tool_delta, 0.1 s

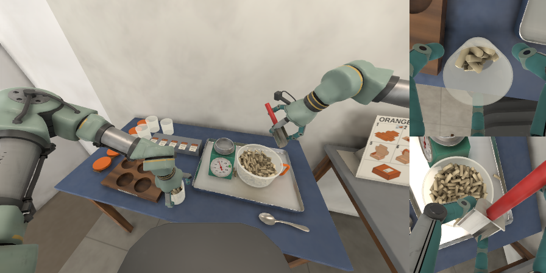R 272 322 424, -30 89 36, 83 6 55, 88, tips 0 -11 147, 67 41 145, -54 42 145. L -122 516 285, 1 98 17, 89 -8 44, 95, tips 0 56 147, 48 -28 147, -48 -27 147. Base. Head 0 40. Camera 1369, 0 65 76, 100 0 0

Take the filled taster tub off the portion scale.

R500500500500500500485t500522486i499490502m505479502 L502501487500500500501t500500500i500500500m500500500 B500500500 E500500
